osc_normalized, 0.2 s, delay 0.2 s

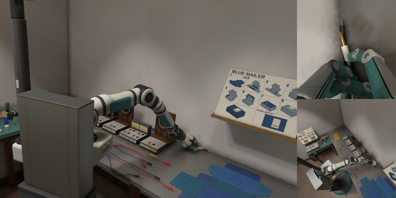R 753 -472 16, 51 -64 -58, 16 73 -67, 21, tips 0 19 115, 16 -4 146, -15 -15 89, -10 12 146, -16 -5 147. Base. Camera -721 -542 787, 91 28 -30, 32 -94 9

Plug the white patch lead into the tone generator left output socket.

[0.008, 0.002, 0.015, 0.038, 0.040, 0.145, 0.65, 0.000, 0.000, 0.000, -0.005, -0.029, 0.002, 0.000, 0.000, 0.000, 0.000, 0.000, 0.000, 0.000, 0.000, 0.000, 0.000, 0.000, 0.000]
